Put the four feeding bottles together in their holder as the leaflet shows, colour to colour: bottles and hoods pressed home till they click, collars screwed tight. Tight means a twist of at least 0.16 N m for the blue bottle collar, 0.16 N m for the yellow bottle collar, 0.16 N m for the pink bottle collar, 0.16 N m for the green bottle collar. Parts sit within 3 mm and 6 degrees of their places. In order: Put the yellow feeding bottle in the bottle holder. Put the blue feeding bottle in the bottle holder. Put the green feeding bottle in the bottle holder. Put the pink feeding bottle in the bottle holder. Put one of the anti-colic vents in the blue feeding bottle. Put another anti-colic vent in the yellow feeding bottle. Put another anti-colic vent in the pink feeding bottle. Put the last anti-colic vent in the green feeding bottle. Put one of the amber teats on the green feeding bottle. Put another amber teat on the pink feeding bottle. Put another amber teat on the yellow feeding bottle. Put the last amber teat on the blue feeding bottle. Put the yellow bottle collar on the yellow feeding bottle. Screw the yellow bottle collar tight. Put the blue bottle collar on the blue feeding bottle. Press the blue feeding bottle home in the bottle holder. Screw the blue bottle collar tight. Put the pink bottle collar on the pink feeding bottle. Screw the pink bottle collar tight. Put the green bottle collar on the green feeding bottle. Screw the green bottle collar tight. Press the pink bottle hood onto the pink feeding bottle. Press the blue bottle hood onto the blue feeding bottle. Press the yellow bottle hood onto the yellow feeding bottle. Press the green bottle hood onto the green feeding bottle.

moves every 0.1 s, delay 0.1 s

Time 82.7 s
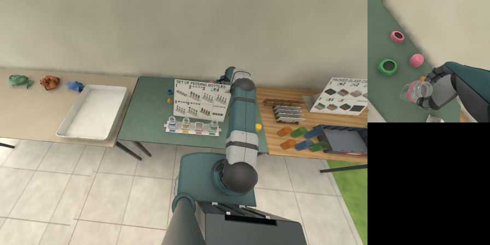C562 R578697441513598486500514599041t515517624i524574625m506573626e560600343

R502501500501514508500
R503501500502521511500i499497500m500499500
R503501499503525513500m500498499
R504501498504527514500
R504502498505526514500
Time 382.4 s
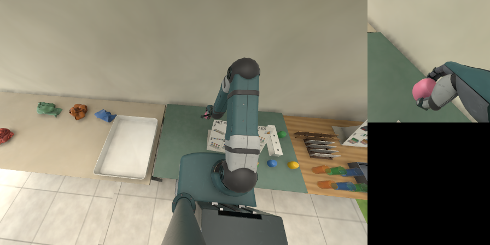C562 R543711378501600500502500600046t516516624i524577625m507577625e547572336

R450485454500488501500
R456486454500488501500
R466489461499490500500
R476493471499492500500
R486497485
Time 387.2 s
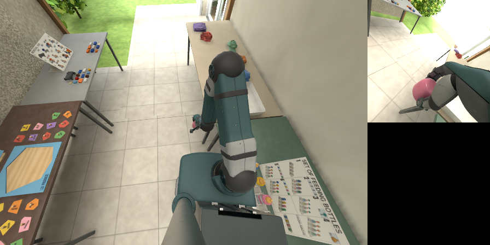C562 R519703354500600500480500598046t515516624i524577625m507577625e529562329

B498499507
B497499500
B492499494
B484499486
Rt503521496i498489498 B475500476
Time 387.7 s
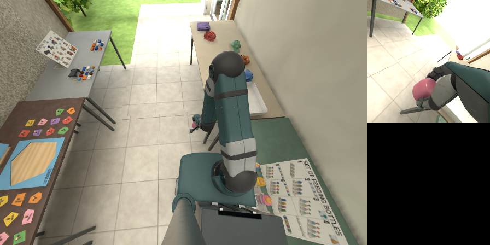C562 R519703353500600500480500598046t515516624i524577625m507577625e528562329

R501499498 B467500467
B460501461
B453502454
B446503449
B441503446
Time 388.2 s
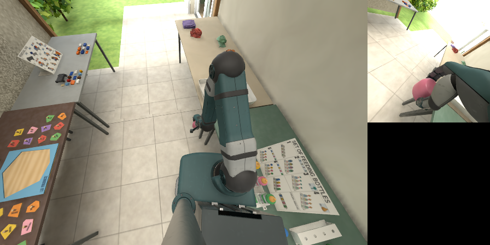C562 R520703353500600500480500598046t517516624i523577625m507577625e527562331

R501499499 B436504444
Rt500521496 B432505440
B430505439
B428505440
B427505439
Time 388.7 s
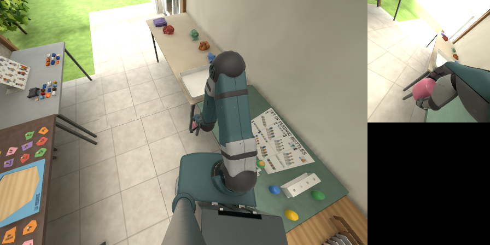C562 R520703354500600500480500598046t516516624i523577625m507577625e527562332

B427505440
R500500500500500500500 B427505441
B429505444
B432505446
B436504450
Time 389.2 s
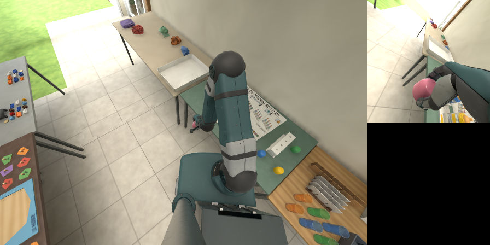C562 R520703354500600500480500598046t516516624i523577625m507577625e527562332

B441504455
B446503459
B452503463
B459502469
B466502474
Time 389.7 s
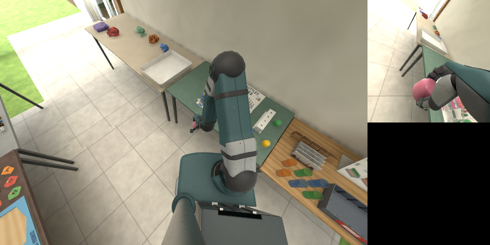C562 R520703354500600500480500598046t516516624i523577625m507577625e529562329

R499501501 B474502481
B482502487
B490501494
B498501496
R500500501 B507501488
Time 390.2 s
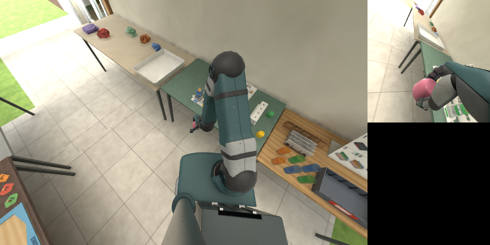C562 R520703354500600500480500598046t516516624i523577625m507577625e529562329

B516501473
B524500456
R502501502 B531499442
B537498431
R501500501 B543498424
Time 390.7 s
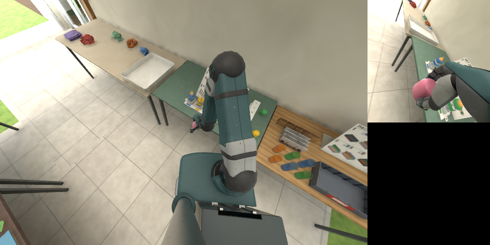C562 R520703354500600500480500598046t516516624i523577625m507577625e527562327

B547497419
B549496415
B549496414
B548496418
Rt500521496 B545496423
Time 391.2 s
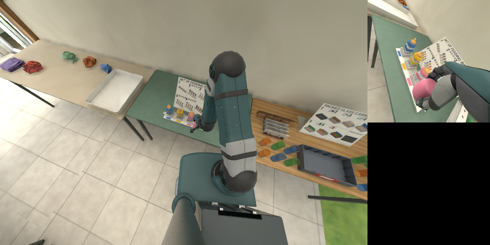C562 R520703354500600500480500598046t516516624i523577625m507577625e526562326

B540496431
B535497441
B528497454
B521498467
B512498483
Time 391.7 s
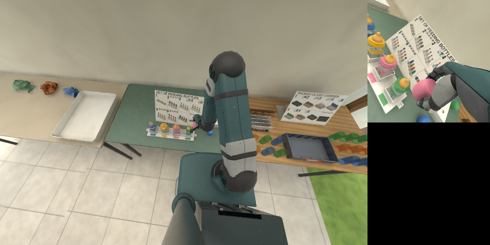C562 R520703353500600500480500598046t515516624i523577625m507577625e527562327

R499499498
hold
hold
hold
hold
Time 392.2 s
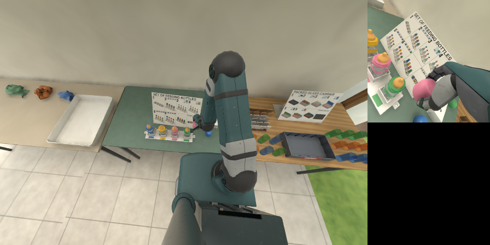C562 R520703354500600500480500598046t515516624i523577625m507577625e529562329

hold
hold
hold
hold
R487498503500497500500 B500500500
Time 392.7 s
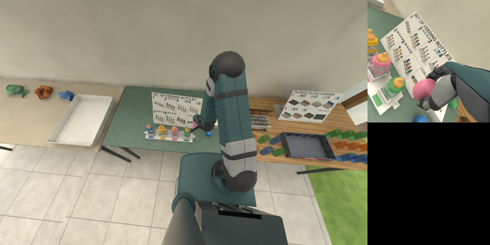C562 R520703354500600500480500598046t515516624i523577625m507577625e529562329

R472497506500493500500
R454496507500488500500
R441496507500485500500
R434500503500484500500
R434506499500484500500
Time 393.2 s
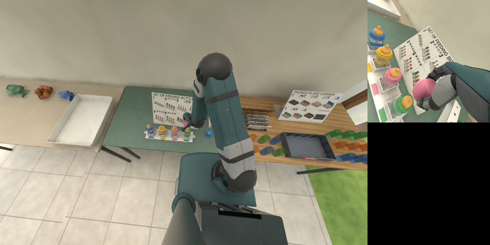C562 R499701357500600500462500592046t515516624i523577625m507577625e519561325

R444515496500487501500
R458523495500491501500
R476527495500495501500
R490525497t502521496
R497516498
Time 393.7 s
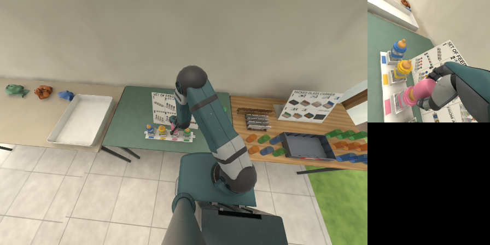C562 R478712355500600500446501584046t515516624i523577625m507577625e503570324

hold
hold
hold
hold
hold
R499505499500497498500
